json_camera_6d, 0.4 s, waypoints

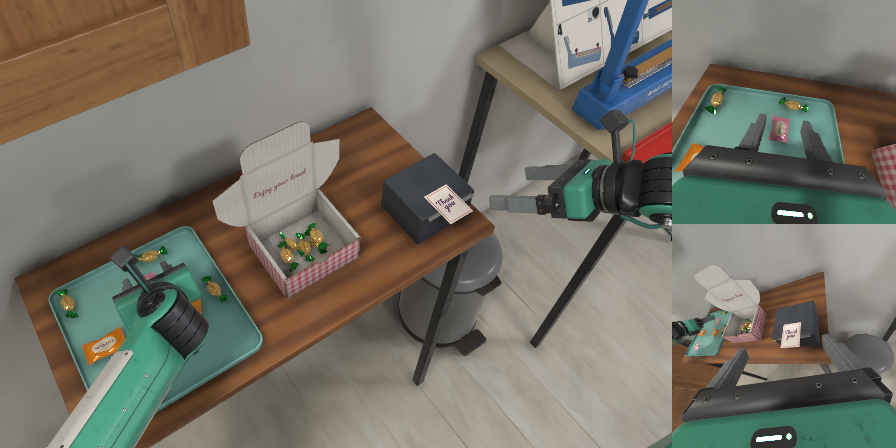R 274 -55 869, -72 -5 69, 65 -41 64, 110. L -301 86 915, -44 -21 87, 84 -43 32, 52. Base. Camera 1651, 0 -59 -81
{"right": {"position": [0.274, -0.055, 0.869], "rotation": [-0.249, -0.910, -0.330, 0.646, -0.410, 0.644], "gripper": 0.110}, "left": {"position": [-0.301, 0.086, 0.915], "rotation": [-0.307, -0.878, -0.368, 0.844, -0.430, 0.321], "gripper": 0.052}, "base": [0.000, 0.000, 0.000]}

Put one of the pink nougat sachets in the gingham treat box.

{"right": {"position": [0.274, -0.055, 0.869], "rotation": [-0.248, -0.911, -0.330, 0.645, -0.410, 0.645], "gripper": 0.110}, "left": {"position": [-0.310, 0.097, 0.952], "rotation": [-0.302, -0.881, -0.364, 0.850, -0.422, 0.316], "gripper": 0.052}, "base": [0.000, 0.000, 0.000]}
